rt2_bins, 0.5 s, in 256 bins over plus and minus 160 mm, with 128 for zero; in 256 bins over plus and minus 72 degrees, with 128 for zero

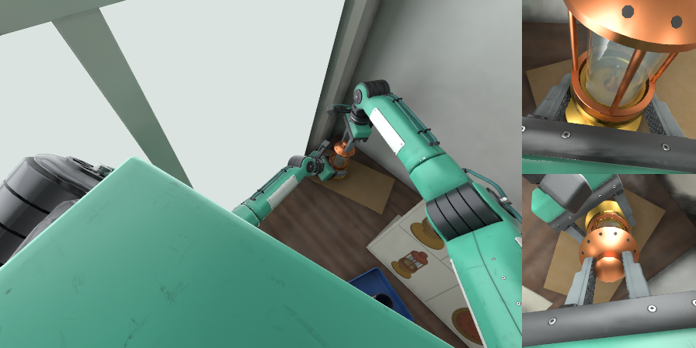R 713 56 175, 0 0 -100, 82 57 0, 31. L 713 55 46, 73 -48 -49, -55 -83 0, 76. Base. Camera 116 38 791, 45 28 -84, 53 -85 0

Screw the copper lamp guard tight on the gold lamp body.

0 128 128 128 128 128 85 149 128 128 128 128 128 128 100 128 128 128
